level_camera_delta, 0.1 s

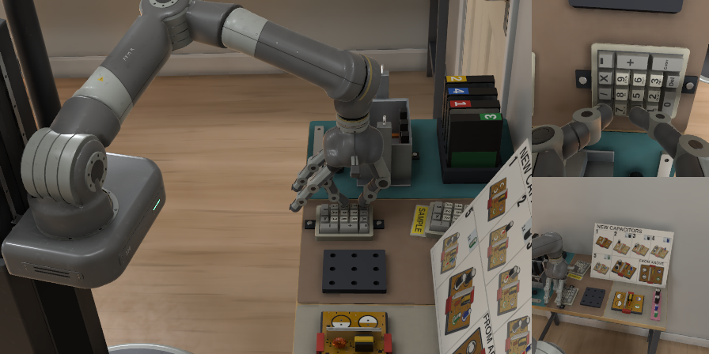R 89 1131 1329, 0 100 1, -100 0 8, 17, tips 0 -21 176, 30 113 166, 0 20 178, -30 113 166. Camera 1180, -5 63 78, 100 7 0

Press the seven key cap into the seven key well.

R500500500500500500503t500498500i500500500m500501500r500500500
